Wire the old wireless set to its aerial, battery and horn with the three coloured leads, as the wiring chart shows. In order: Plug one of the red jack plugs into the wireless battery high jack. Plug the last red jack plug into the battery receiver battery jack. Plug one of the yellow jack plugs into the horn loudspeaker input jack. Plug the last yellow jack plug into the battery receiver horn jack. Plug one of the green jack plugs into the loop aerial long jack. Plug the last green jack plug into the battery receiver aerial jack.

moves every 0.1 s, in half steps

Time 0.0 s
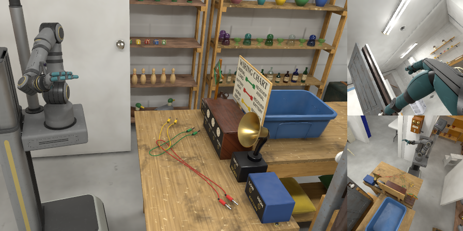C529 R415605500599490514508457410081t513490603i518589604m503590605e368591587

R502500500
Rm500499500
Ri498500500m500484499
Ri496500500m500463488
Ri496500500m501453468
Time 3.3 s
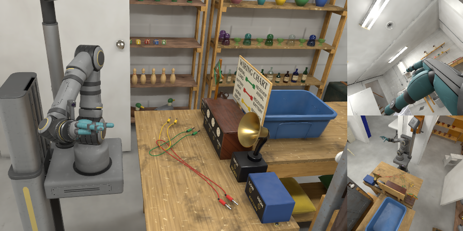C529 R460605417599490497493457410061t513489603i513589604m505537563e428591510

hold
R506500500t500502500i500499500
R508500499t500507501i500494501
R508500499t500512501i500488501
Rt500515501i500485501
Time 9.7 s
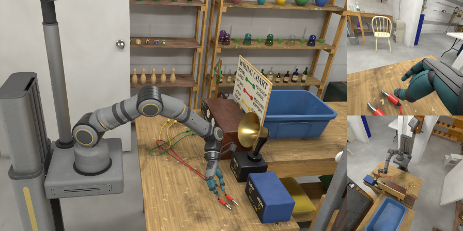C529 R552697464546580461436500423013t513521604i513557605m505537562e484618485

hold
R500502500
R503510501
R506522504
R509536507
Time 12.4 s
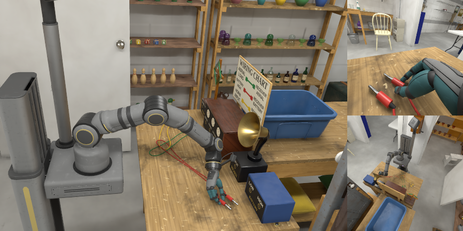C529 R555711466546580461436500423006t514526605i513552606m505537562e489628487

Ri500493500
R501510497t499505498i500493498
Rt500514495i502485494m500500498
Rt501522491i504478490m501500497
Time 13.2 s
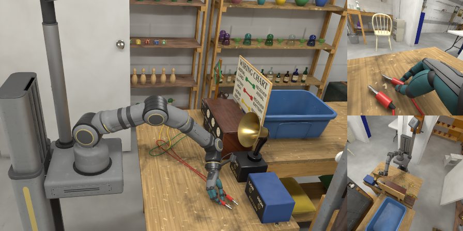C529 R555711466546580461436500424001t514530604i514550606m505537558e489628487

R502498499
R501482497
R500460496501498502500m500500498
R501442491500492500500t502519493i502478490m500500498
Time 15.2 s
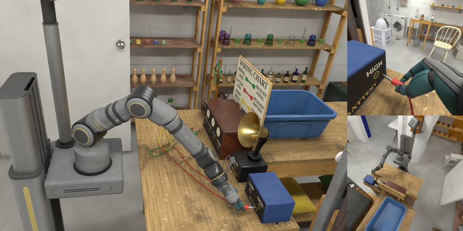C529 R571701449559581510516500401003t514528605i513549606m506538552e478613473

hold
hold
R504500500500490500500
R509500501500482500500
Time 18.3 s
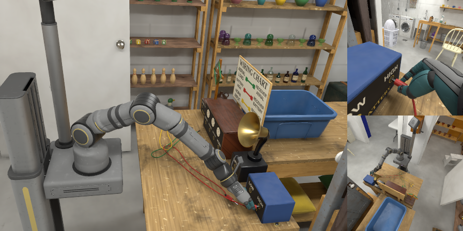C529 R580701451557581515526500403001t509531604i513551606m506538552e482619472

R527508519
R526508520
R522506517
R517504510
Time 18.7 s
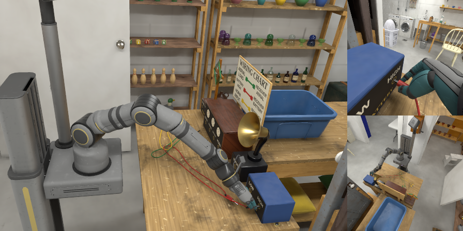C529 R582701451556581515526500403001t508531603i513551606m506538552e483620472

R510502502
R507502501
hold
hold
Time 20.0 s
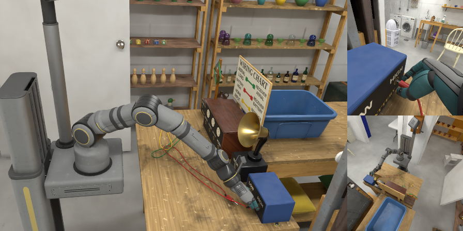C529 R583701452556581516528500404010t510525604i513557606m506537554e483620472

Ri500503499m500499506
Rm500500505
Rt501499500i500499500m500500505
Rt501500500m500500502
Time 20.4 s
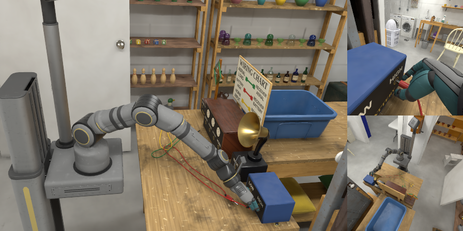C529 R583701452556581516527500404014t512521605i513559605m506537560e483620472

R496500500500502500500m500500502
R488500496499506498500
R476500495499510498500m500500502
R467500494499514498500
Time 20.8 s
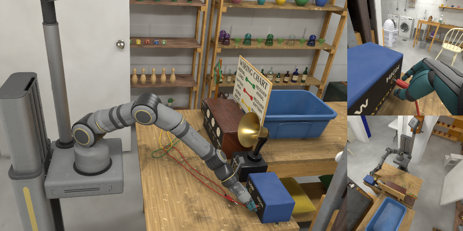C529 R580701451558580514524500403014t512521605i513558605m506537562e482619473

R465500493499514498500
R467500494499514498500
R476500495502510499500
R486500497
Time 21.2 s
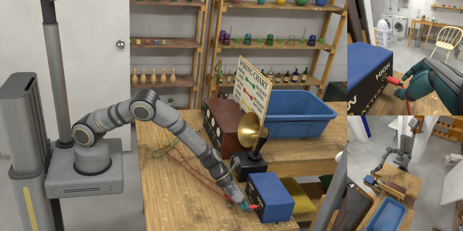C529 R575701450559580510517500401014t512521605i513558605m506537562e481616474

hold
R499500498500502500500
R500500500
hold
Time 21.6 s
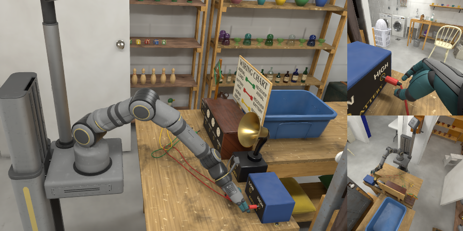C529 R575701450559580510516500401014t512521605i513558605m506537562e480616474

Rt500503500i500498500
Rt500506500i500496500
R500498500498498501500i500496500
Rt500505500i500496500
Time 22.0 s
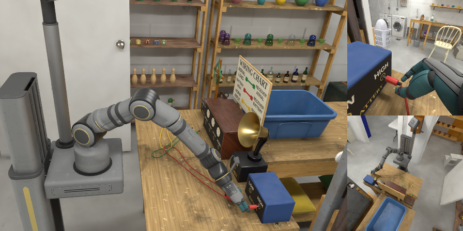C529 R575701450559580509516500401008t512525605i513555605m506537562e480616474

Rt500505500i500496500
Rt500505500i500496500
Rt500506500i500495500
Rt501506499i501495500
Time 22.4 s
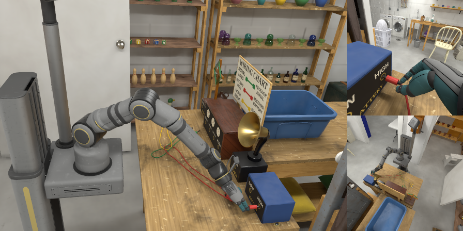C529 R575701450559580509516499401001t512530605i513550606m506537562e480616474

Rt501507499i501495500
Rt500507500i500500499
R502500499t500504499i500497499
R506500500t502514495i502486496m500500499
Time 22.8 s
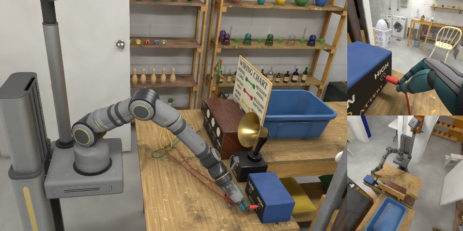C529 R575701450559580509516499401000t512532606i513550606m506537562e480616474

R512502502t503524489i504476490m500500497
R517502504t504530484i506471484
R522500510m500500497
R525500513m500500497
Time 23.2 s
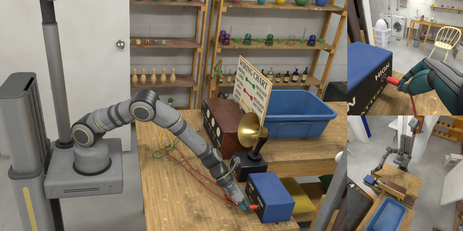C529 R576701450559580509515499401000t509534604i514547605m506537559e481617474

R526502515
R529502518i506473485m500500497
R530504515
R517502510
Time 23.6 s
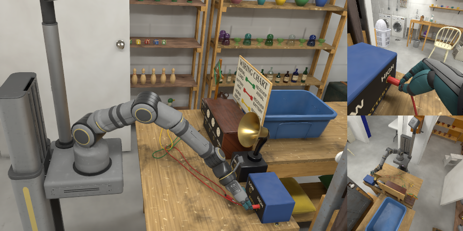C529 R578701451559580508515499401000t509535604i513547605m506537556e482619474

R506502508502498499500t507527486i506472485m500500498
R505502507
hold
Rm500501498
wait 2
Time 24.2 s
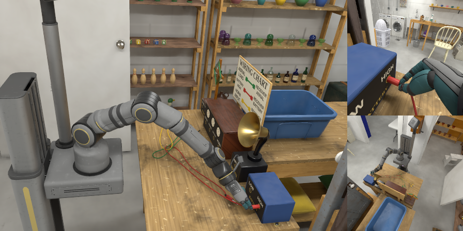C529 R578701451559580509515499401000t509535604i513548606m506538553e482618474

Rt507524488i505475487m500500501
Rt505510495i502488494m500500503
Rt504493500i500504499m500497506
Rt503487501i499510500m500497506
Rt504486500i500510500m499499506
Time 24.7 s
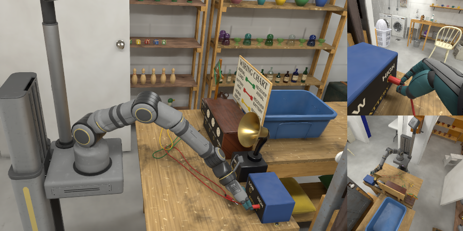C529 R579701451559580509516500401005t512527604i513554605m506535559e482618474

Rt502490500i500509500m499501503
Rt500496500i500505500m500501503
Ri500501500
R497496499i500498500
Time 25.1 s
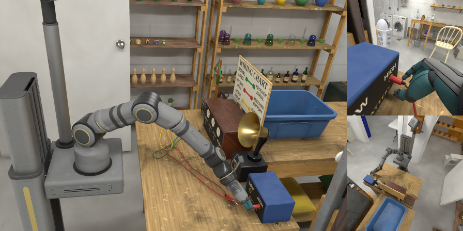C529 R579701452559580509516500401015t513520604i513560605m506536562e482619474

R496490500t500501500
R486480497
R472468496
R460460502500506500500
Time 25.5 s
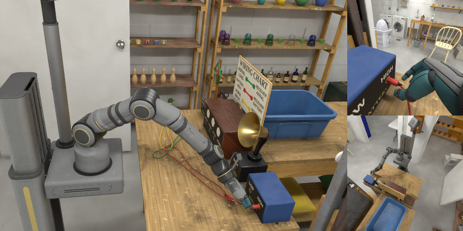C529 R576698451559580509516500401014t513521604i513558605m506536563e480616474

R447458514501516502500
R443468535501532502500
R446482557500548504500
R449498576500560504500
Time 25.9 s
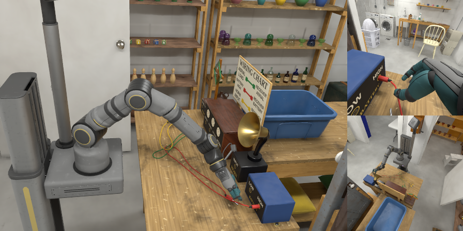C529 R567693457559580498497500400013t513521604i513558605m506536563e476609478

R452510587500568504500
R455520588500570504500
R457526588500568506500
R463526576502560506500
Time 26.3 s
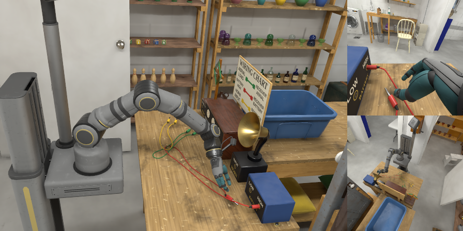C529 R559696471553582476459500409013t513521604i513558605m506536563e481614487

R469524561502546504500
R479516539501530502500
hold
R496504506
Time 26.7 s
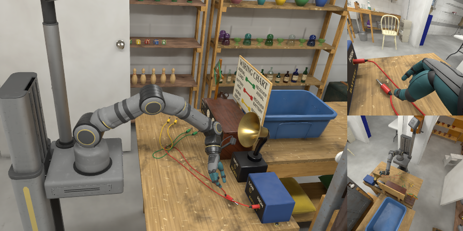C529 R556698477547582468444500417013t513521604i513558605m506536563e485620491

hold
R500500500
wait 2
R505504496
R511510491
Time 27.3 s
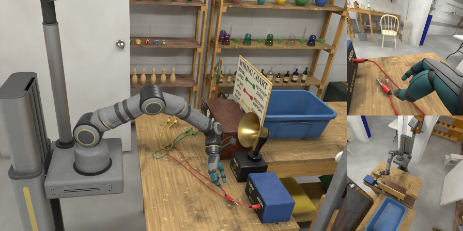C529 R556699477547582468444500417013t513521604i513558605m506536563e485620492

R522522484
R530532479
R532540478
R526542480
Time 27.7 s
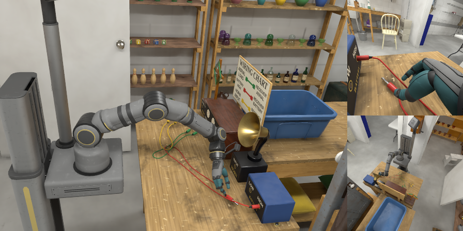C529 R561704473546582468443500418013t513521604i513558605m506536563e488626491

R519540488
R510536492
R505526496
R501518497
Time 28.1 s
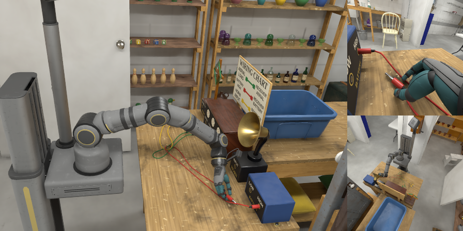C529 R563710472547582468443500418013t513521604i513558605m506536563e491631491

R502508499
R500504500501500502500
hold
hold
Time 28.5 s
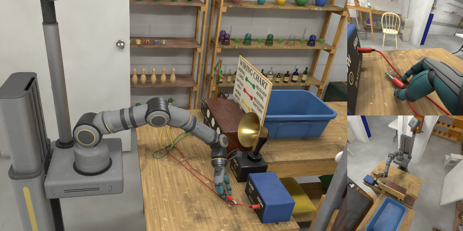C529 R563710472546583468443499418013t513521604i513558605m506536563e491632491

Ri499499501
hold
Rt500504500i499496500
R500506500i500494499
Rt500504500i500493499
R501508502t500504500i500495500
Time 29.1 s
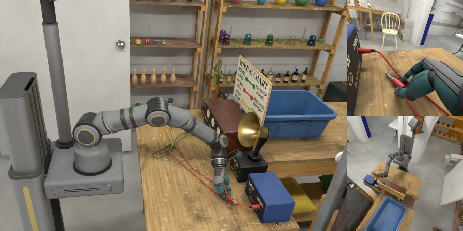C529 R563711472546583468443499418008t513525604i513555605m506536563e491632491

Ri500501500
R501508497t499503500i500503500
Rt499504500
Rt499504500
Rt499504500
Rt499505500
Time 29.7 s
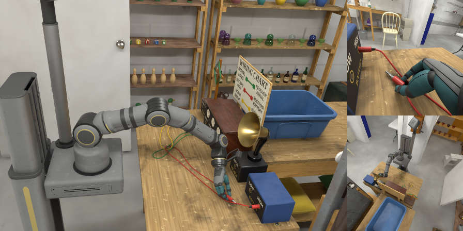C529 R563711473547583468444500417004t514528605i513554605m506536563e491632491

Rt499505498i500496499m500500499
Rt500514495i502487496m500500498
Rt500522490i503479492m500500497
R499504498t501524489i504477490
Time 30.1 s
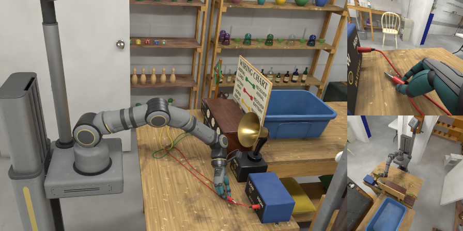C529 R563711472546583468443500418000t514532604i513552604m506536560e491632491

R500500500m500500497
hold
Rm500500497
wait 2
Rt500516493i503484494m500500497
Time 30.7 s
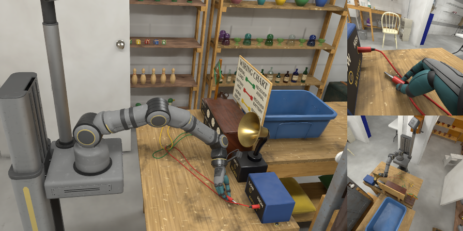C529 R563711472546583468443500418000t514532604i513552604m506536557e491632491

Rt500509497i502490498
Ri502490497
Rt500511496i502488496m500501498
Rt500514495i502485495
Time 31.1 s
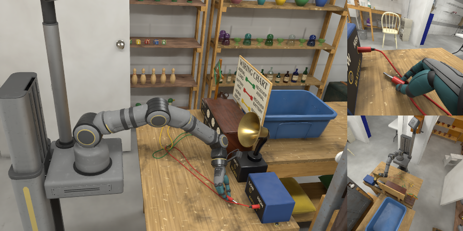C529 R563711472546583468443500418001t514531604i514553605m506537554e491632491

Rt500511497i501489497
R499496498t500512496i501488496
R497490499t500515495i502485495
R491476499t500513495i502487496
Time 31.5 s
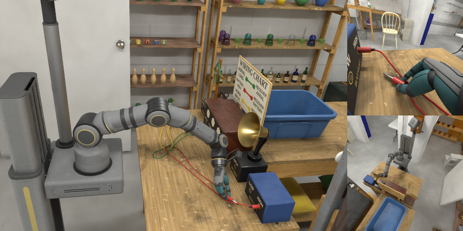C529 R563710472546583468444500417001t514531604i513552605m506537553e491632491

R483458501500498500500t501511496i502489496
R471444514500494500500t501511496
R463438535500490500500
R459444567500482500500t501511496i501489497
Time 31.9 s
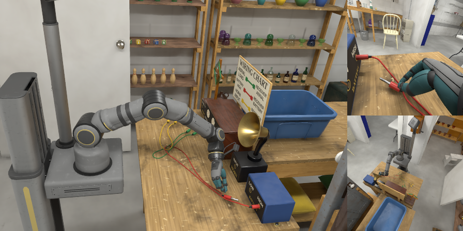C529 R559702474547583469446500416000t514537602i514546603m506537553e487623491

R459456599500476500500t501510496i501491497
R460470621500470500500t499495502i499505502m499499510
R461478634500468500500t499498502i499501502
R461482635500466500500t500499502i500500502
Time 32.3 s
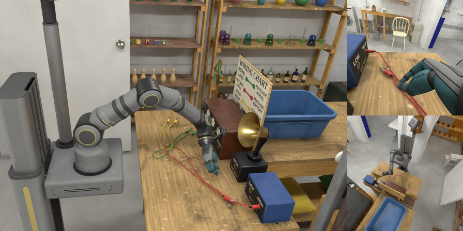C529 R552696493552582477460500408000t513535604i513548605m505536560e481614496

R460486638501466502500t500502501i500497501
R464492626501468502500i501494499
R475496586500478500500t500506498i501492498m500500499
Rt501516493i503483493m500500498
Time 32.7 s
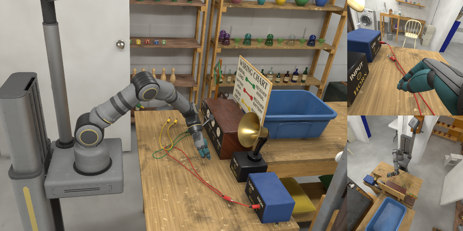C529 R546694515555583487478500403000t513536605i514545606m505536563e478612503

Rt501512496i502489496m500500497
Rt501504499i501496499
Rt501503499m500500497
R501498493500502500500t501502499i500497499
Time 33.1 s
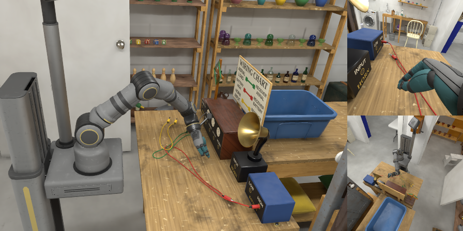C529 R546694516555582488479500402000t512537605i514545606m505536559e478612504

R506496478500506500500t500495500i499503500m500500501
R510494452500516500500t500487500i499511500m500500503
R519494421500526500500t500485500i499513500m500500504
R522498393500534500500m500500502
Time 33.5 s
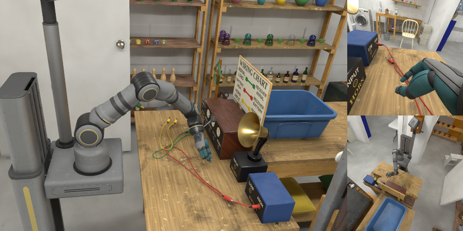C529 R548694508554582482469500405009t512525605i513555606m505536562e478612502

R526504376500538500500m500500501
R528512371500540500500
R527520374500540500500
R524522388500536500500
